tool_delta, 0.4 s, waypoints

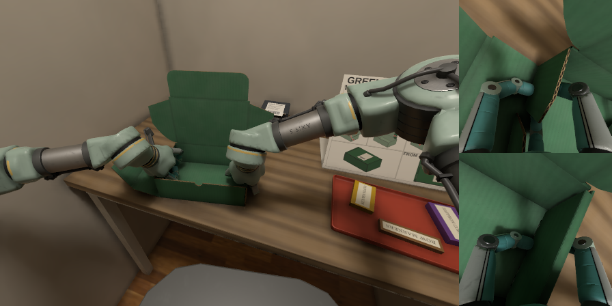R 53 442 426, 7 88 47, 99 0 -15, 8, tips 0 -12 131, 7 10 130, -5 10 130. L -180 435 474, 17 78 60, 61 -56 56, 0, tips 0 8 132, 10 -5 133, -5 -1 132. Base. Head 8 38. Camera 1249, 0 62 78, 100 0 0

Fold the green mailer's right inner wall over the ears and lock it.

R492499519500505499504t500497500i501500500m498501499 L499499504499500501512t500484486i477515477m521510478 B500500500 E501500
